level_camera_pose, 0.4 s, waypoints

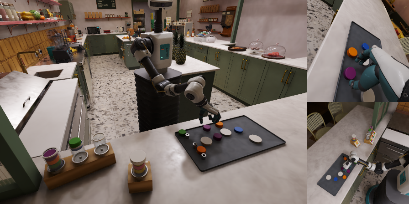R 293 519 702, 1 100 -1, 100 -1 4, 54, tips 15 12 124, 24 81 125, 6 81 125, -10 41 66, -22 39 59. Base. Camera 580, -1 48 88, 100 2 0
R573630426501600499600499504054t500500500i500500500m500500500r500500500l500500500 B500500500

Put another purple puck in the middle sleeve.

R573639426500600500600500504055m500500501
